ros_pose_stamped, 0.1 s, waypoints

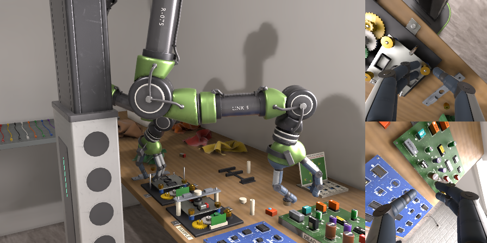R 329 -364 948, 35 -20 -91, 76 -51 41, 37, tips 0 -28 145, 12 27 146, -12 26 146. L 152 196 843, 0 0 -100, -57 82 0, 26, tips 0 22 146, 12 -21 147, -12 -21 147. Base. Camera -331 -968 1330, 46 86 -22, 88 -47 -2
right_pose: {position: {x: 0.3287, y: -0.3638, z: 0.9483}, orientation: {x: 0.861, y: 0.464, z: 0.110, w: 0.178}}
right_gripper: {position: 0.0370}
right_thumb: {thumb_x: 0.0000, thumb_y: -0.0275, thumb_z: 0.1453}
right_index: {index_x: 0.0115, index_y: 0.0268, index_z: 0.1464}
right_middle: {middle_x: -0.0115, middle_y: 0.0263, middle_z: 0.1464}
left_pose: {position: {x: 0.1524, y: 0.1960, z: 0.8426}, orientation: {x: -0.298, y: 0.954, z: 0.000, w: 0.002}}
left_gripper: {position: 0.0261}
left_thumb: {thumb_x: 0.0000, thumb_y: 0.0223, thumb_z: 0.1460}
left_index: {index_x: 0.0115, index_y: -0.0205, index_z: 0.1468}
left_middle: {middle_x: -0.0115, middle_y: -0.0214, middle_z: 0.1469}
base: {forward: 0.0000, left: 0.0000, turn_left: 0.000}

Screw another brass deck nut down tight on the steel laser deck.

right_pose: {position: {x: 0.3289, y: -0.3641, z: 0.9477}, orientation: {x: 0.859, y: 0.468, z: 0.111, w: 0.176}}
right_gripper: {position: 0.0375}
right_thumb: {thumb_x: 0.0000, thumb_y: -0.0279, thumb_z: 0.1454}
right_index: {index_x: 0.0115, index_y: 0.0271, index_z: 0.1466}
right_middle: {middle_x: -0.0115, middle_y: 0.0269, middle_z: 0.1465}
left_pose: {position: {x: 0.1519, y: 0.1953, z: 0.8435}, orientation: {x: -0.524, y: 0.852, z: -0.001, w: -0.002}}
left_gripper: {position: 0.0247}
left_thumb: {thumb_x: 0.0000, thumb_y: 0.0203, thumb_z: 0.1455}
left_index: {index_x: 0.0115, index_y: -0.0189, index_z: 0.1463}
left_middle: {middle_x: -0.0115, middle_y: -0.0208, middle_z: 0.1468}
base: {forward: 0.0000, left: 0.0008, turn_left: 0.000}
